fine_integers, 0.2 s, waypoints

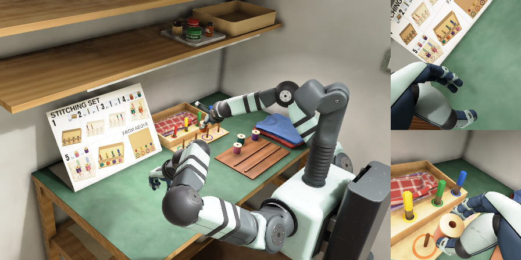R 642 -202 114, 48 15 -86, 30 -95 0, 30, tips 12 17 104, 19 59 105, 6 60 106, -9 37 47. L 437 241 130, 0 0 -100, -100 -1 0, 40, tips 12 -14 104, 20 -66 105, 6 -66 105, -8 -34 56. Base. Camera -282 959 976, 55 -66 -51, -74 -67 7
64235,-20178,11393,-29253,-4496,-7944,2962,1230,1722,10431,1941,5917,10541,557,5970,10554,-866,3653,4671,43722,24106,12980,22278,-22146,27,3951,1210,-1366,10429,1997,-6577,10503,552,-6578,10505,-821,-3417,5576,0,0,0

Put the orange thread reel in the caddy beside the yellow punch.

65586,-19857,10945,-29376,-4603,-7603,1440,1254,2668,10242,1869,5420,10441,556,5469,10429,-864,3613,4669,43744,24115,12961,22273,-22139,-1,3968,1222,-1342,10430,1994,-6583,10501,548,-6584,10501,-823,-3416,5586,22,-9,-4
